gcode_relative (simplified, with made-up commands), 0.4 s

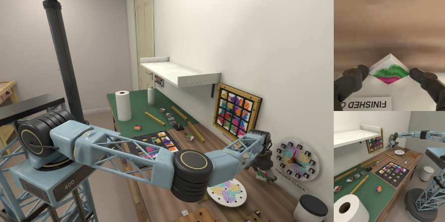R 838 553 1028, 27 27 -93, -67 75 2, 71, tips 0 -48 176, 30 112 167, 0 46 178, -30 112 167. Base. Camera 643 -313 1734, -36 83 -42, 91 40 1

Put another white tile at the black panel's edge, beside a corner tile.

G91 G1 X-88.0 Y-7.5 Z17.9 A0.1 B0.6 C-4.9 S56.5
M100 (index) 0.0 -8.2 3.9
M100 (ring) 0.0 -9.2 6.0
